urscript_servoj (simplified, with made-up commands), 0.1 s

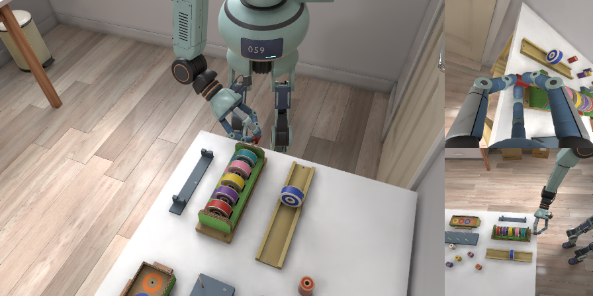R joints 24 50 113 92 61 -85, 480 -3 53, 45 72 -52, 88 -46 11, 12, tips 0 -12 145, 13 6 145, -14 6 146. Torso joints 278. Camera 1127 25 757, -64 -12 -76, -11 99 -6
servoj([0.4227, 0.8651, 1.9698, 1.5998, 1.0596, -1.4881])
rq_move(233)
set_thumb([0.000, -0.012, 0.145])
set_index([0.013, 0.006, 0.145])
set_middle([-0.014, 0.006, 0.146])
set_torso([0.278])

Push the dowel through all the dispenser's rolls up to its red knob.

servoj([0.4192, 0.8756, 1.9267, 1.5913, 1.0568, -1.4537])
rq_move(255)
set_thumb([0.000, -0.008, 0.143])
set_index([-0.001, 0.003, 0.138])
set_middle([0.000, 0.005, 0.139])
